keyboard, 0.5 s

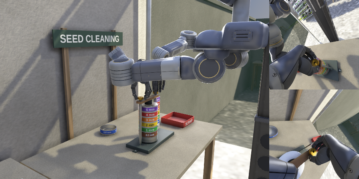R 114 282 1238, 0 100 0, 4 0 100, 29, tips 15 25 125, 21 70 125, 4 69 125, -13 69 122, -28 70 109. L 31 282 1113, 1 100 0, -100 1 5, 30, tips 15 -24 124, 21 -69 125, 4 -69 125, -13 -69 122, -28 -72 109. Base. Camera 561, 0 21 98, 100 0 0

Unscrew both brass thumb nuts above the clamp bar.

R> r1 e2 x5 thumb 0 -2 0 index 0 -2 0 middle 0 -9 1 ring 0 -8 0 little 0 -8 0 L> r1 e2 x7 thumb 0 2 0 index 0 7 0 middle 0 5 0 ring 0 8 0 little 0 9 0
